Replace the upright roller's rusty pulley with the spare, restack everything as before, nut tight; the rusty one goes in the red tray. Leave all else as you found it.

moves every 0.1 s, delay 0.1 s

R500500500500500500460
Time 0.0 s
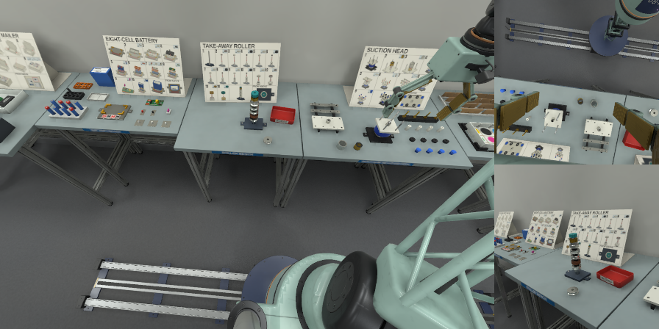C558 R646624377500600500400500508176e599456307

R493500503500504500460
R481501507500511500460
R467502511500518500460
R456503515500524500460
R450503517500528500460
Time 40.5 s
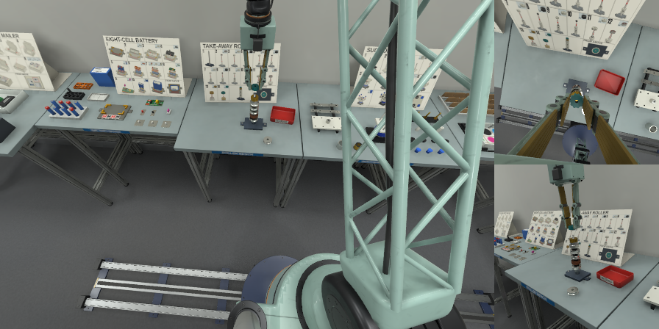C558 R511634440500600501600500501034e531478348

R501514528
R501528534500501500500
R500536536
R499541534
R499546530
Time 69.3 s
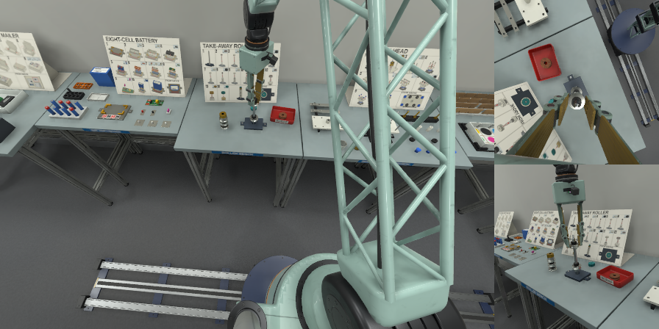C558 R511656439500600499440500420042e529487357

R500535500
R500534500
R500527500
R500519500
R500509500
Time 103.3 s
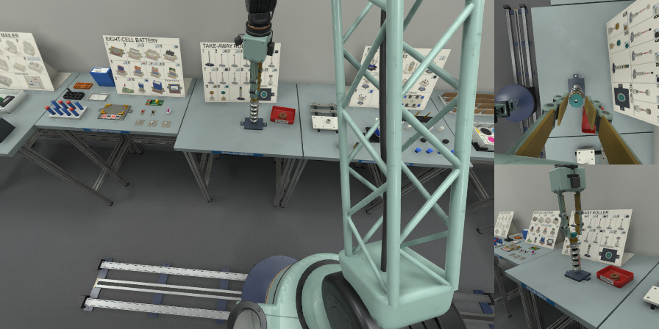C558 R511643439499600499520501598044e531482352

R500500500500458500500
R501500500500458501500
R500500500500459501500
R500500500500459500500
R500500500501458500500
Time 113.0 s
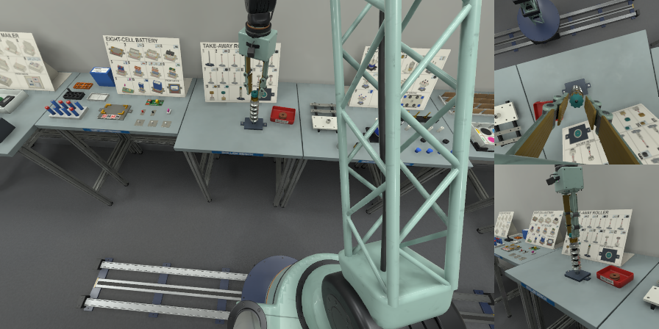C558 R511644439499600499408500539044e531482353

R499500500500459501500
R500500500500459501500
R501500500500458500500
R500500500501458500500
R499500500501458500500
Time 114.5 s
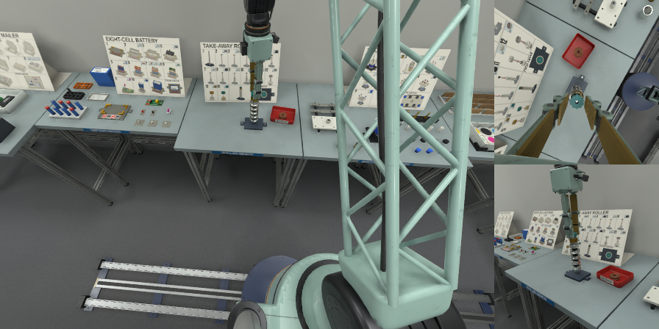C558 R511644439500600499532499405044e530482352

R500500500501458501500
R500500500500459500500
R500500500500459500500
R500500500500458500500
R501500500500458501500
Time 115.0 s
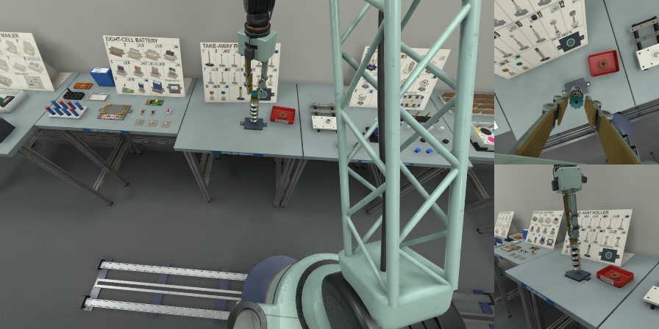C558 R511644439500600500592500460044e530482352

R499500500500465501480
R500500501500485500500
R500500500500508500500
R501499500500527500500
R501499500500538500500
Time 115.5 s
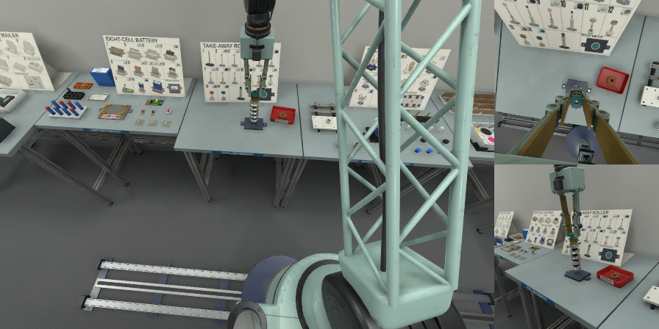C558 R511644439500600500600500491034e530482352

R500499500500542499500
R500499500500543499500
R500499500500542499500
R501499500499542499500
R501500500499542499500
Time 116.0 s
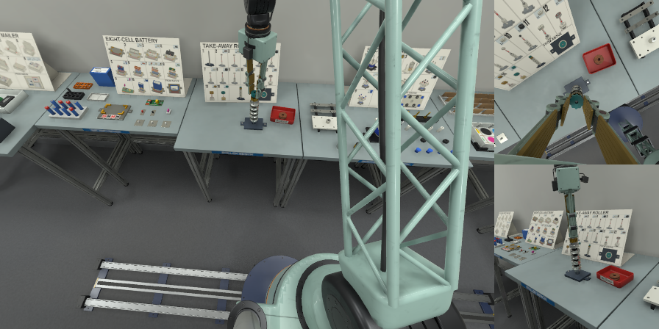C558 R511644439500600500569500427034e530482352

R500500501499542499500
R500500501499542499500
R500500501499542499500
R500499501499541499500
R500499501499541499500
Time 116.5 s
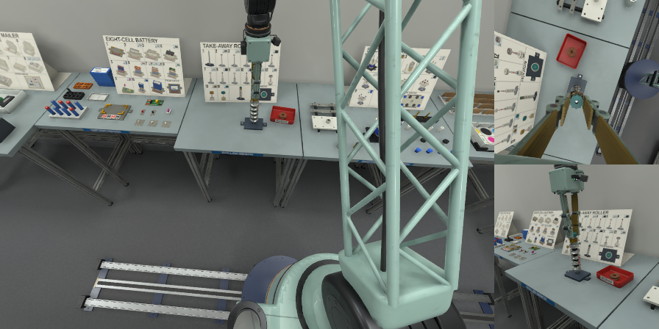C558 R511644439500600499491499400034e530482352

R500500501499542500500
R500500501499542500500
R500500501499542500500
R500500501499542500500
R500500501500542500500
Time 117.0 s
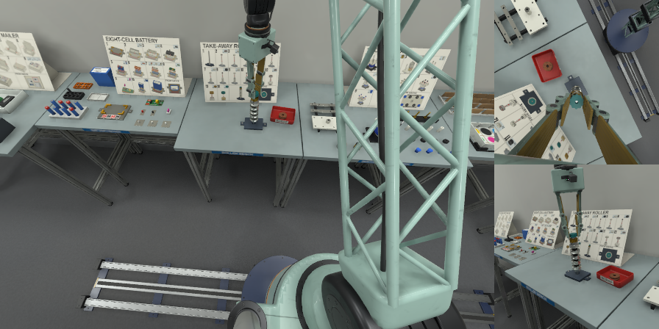C558 R511644439500600499430499429034e530482353

R500500502500542500500
R500500502500542500500
R501500502500542500500
R501500502500542500500
R501500502500541500500
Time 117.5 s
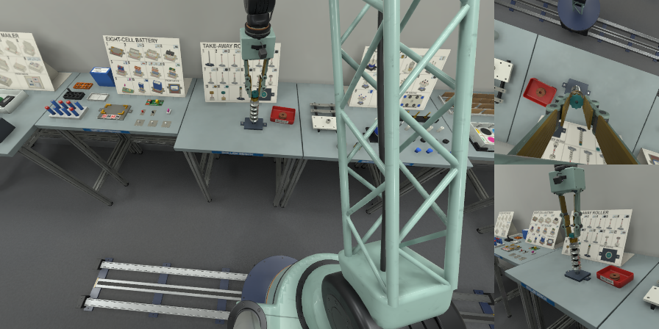C558 R511644439500600499400500497034e530482353

R501500502500541500500
R501500502500542500500
R501500502500542500500
R501500502500542499500
R501500501500542499500
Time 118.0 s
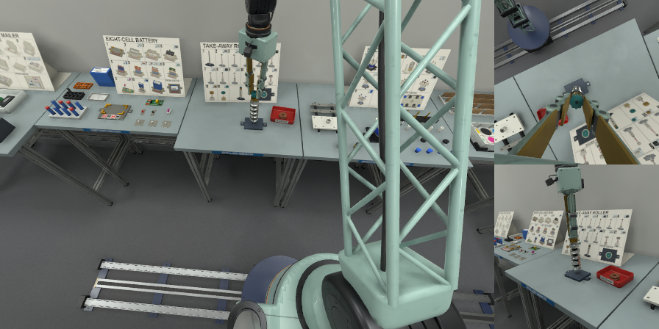C558 R511644439498600498426500567034e531482353

R501500501500542499500
R501500501500542499500
R501500501500542499500
R502500501500542499500
R502500501499542499500
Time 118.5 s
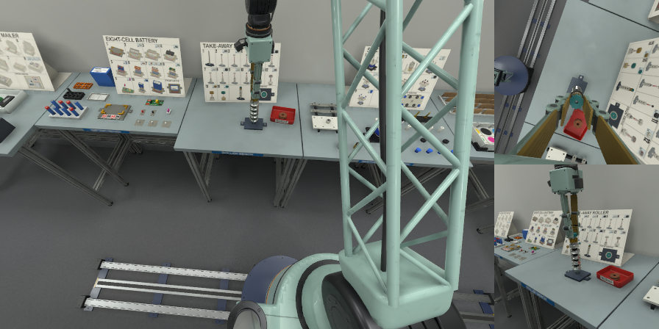C558 R511644439498600500493500600034e531482352

R502500501499541499500
R501500501499541499500
R501500501499542499500
R501500501499542499500
R502500501499542500500
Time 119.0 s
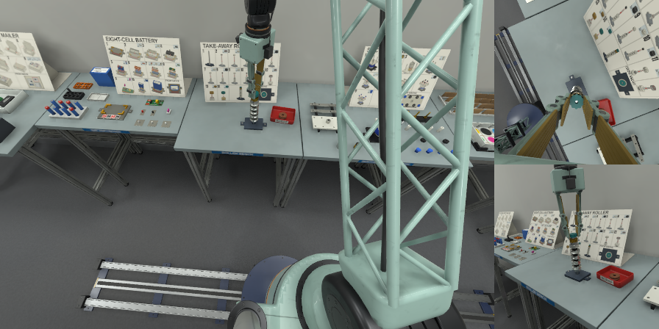C558 R511644439499600500564500577034e530482352

R502500500500534500500
R501500500500518500500
hold
hold
R500500500500500500500
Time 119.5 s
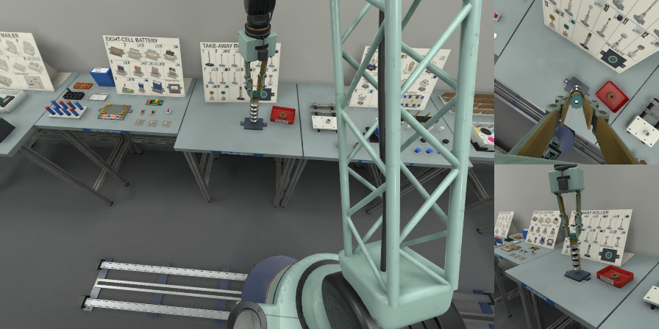C558 R511644439500600500592500540034e530482352

hold
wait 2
R501500500500494500510
R501500500500486500500
R501500500500474500500
R501500500500464500500
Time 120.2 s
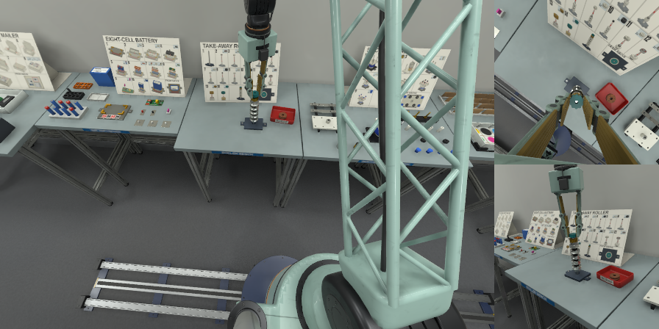C558 R511644439499600500586500551044e530482352

R500500500500459500500
R500500500500458500500
R500500500500457500500
R500500500500458501500
R500500500500458501500
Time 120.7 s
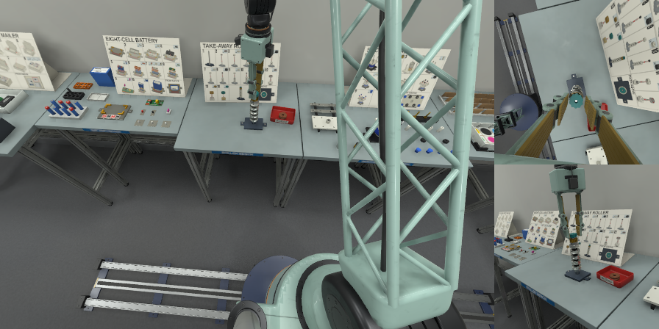C558 R511644439499600500528500596044e531482352

R500500500500458500500
R500500500500458500500
R500500500500458500500
R501500500500458501500
R500500500500458501500
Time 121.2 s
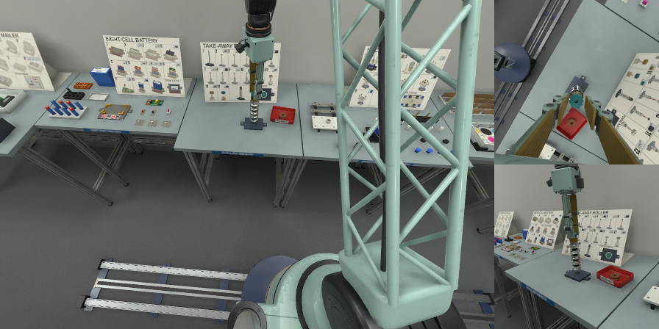C558 R511644439499600499460501592044e530482353

R500500500500458500500
R500500500500458500500
R500500500500458500500
R500500500500458500500
R499500500500458500500
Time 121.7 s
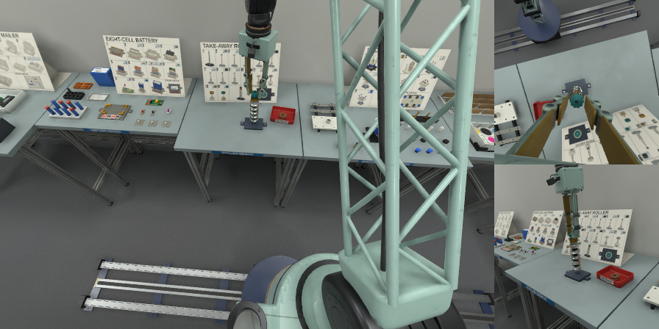C558 R511644439499600498405500531044e530482353

R500500500500458501500
R501500500500458501500
R501500500501458501500
R499500500501465500480
R500500500500486500500
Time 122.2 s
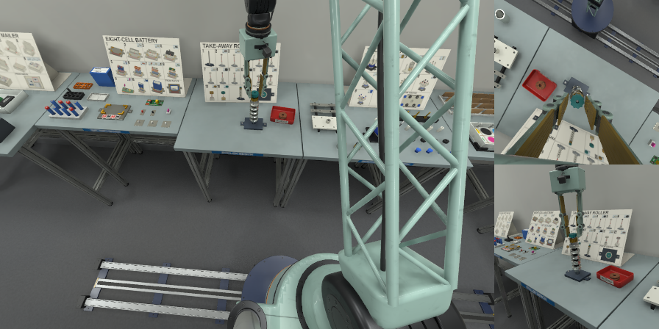C558 R511644439499600498407499463044e531482353

R500500500500508500500
R500500500500528500500
R501500501500538499500
R501500501500543499500
R501500501500544499500
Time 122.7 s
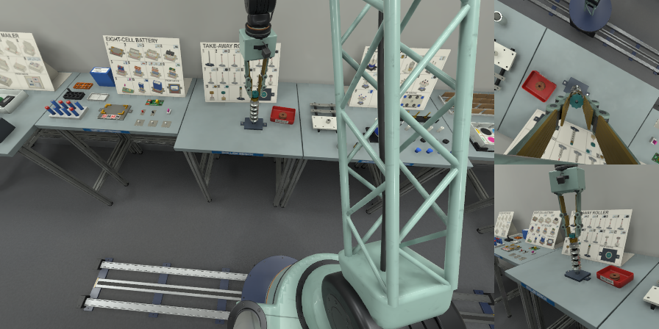C558 R511644439499600499402499481034e530482353

R501500501500544499500
R501500501500544499500
R501500501500543499500
R500500501500542499500
R500500501500539499500
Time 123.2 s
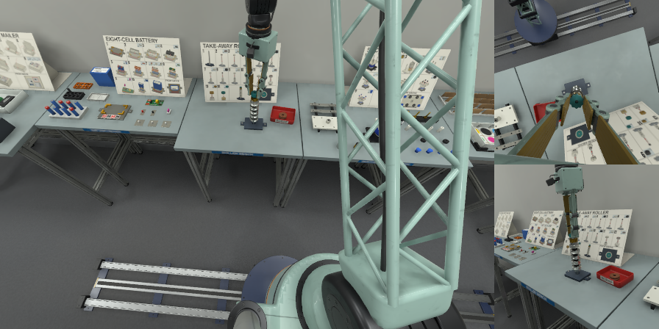C558 R511644439498600499417499556034e531482353

R501500501499531499500
R501500501499524499500
R501500501499521499500
R500500501500521499500
R500500501500521499500
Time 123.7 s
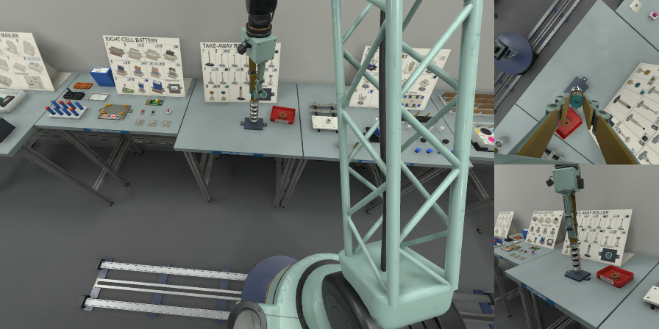C558 R511644439498600499461500592034e531482352

R500500501500521499500
R501500501499521499500
R501500501499521500500
R501500501500521500500
R500500501500521500500
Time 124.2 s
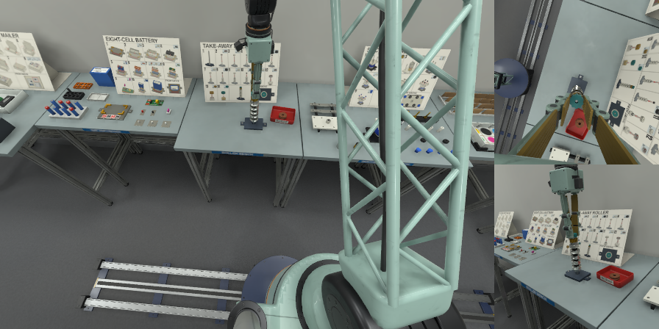C558 R511644439499600499497501600034e531482352

R500500501500522499500
R500500501500522500500
R500500500500497500500
hold
hold
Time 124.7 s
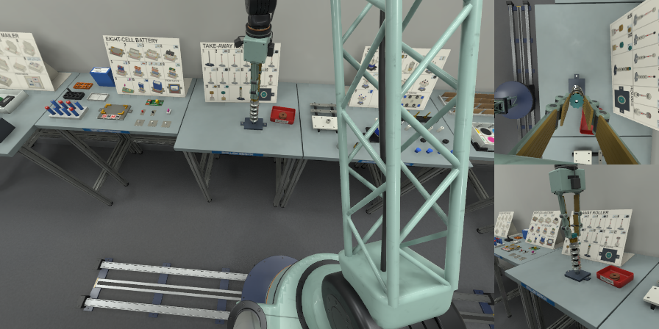C558 R511644439499600499518501598035e531482352

hold
hold
R500500500500503500500
R500500500500506500530
hold
R500500500500503500500
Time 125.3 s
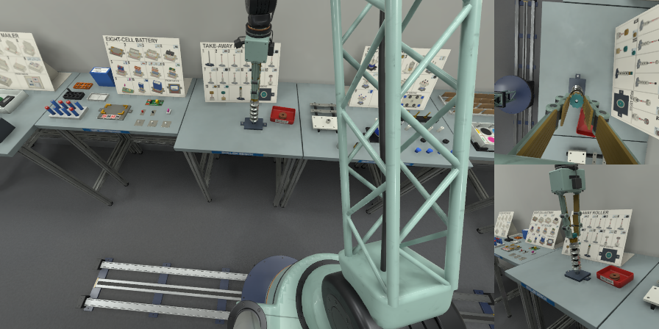C558 R511644439499600499516501599034e531482353

hold
hold
hold
R500498500
R500490500
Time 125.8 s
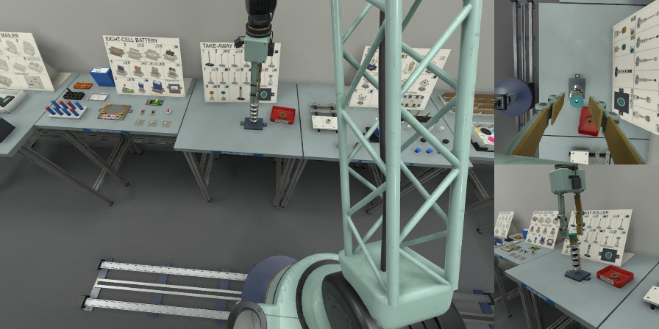C558 R511644439499600499518501598065e531482353

R500479499
R501466495
R502458490500500499500
R504458481
R505465474500500499500
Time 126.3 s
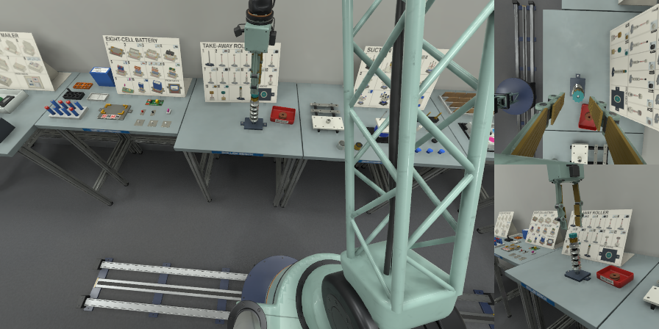C558 R511632437499600500518500598065e532475345

R506474475
R504482481
R502492491
hold
R500501500
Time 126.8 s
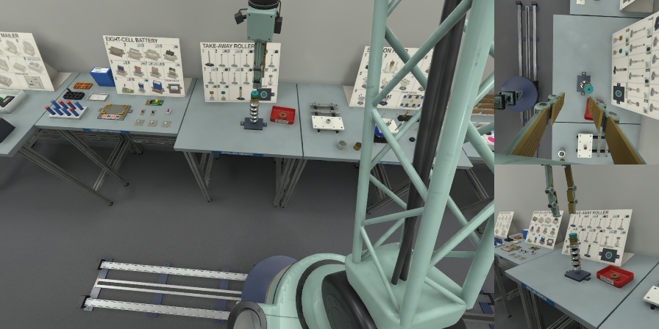C558 R514619427500600501518499598065e534465333

hold
hold
hold
hold
hold
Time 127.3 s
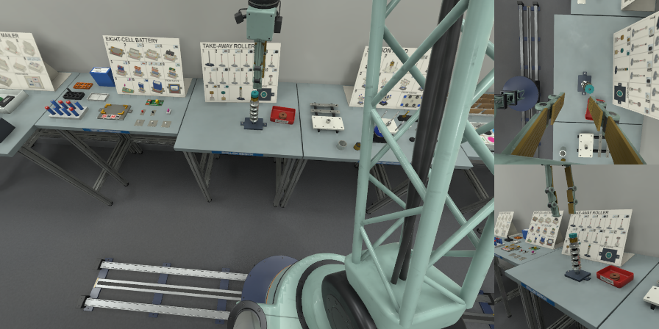C558 R514619427500600500518500598065e534465333

hold
hold
hold
hold
hold
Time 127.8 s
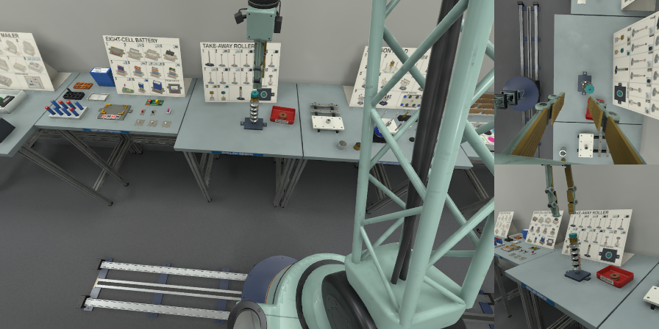C558 R514619427500600500518500598065e534465333

hold
hold
hold
hold
hold
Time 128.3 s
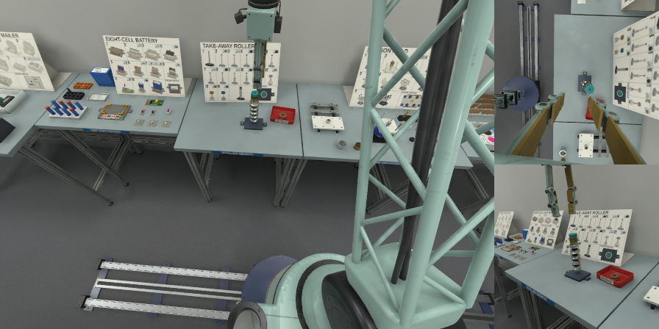C558 R514619427500600500518500598065e534465333

done
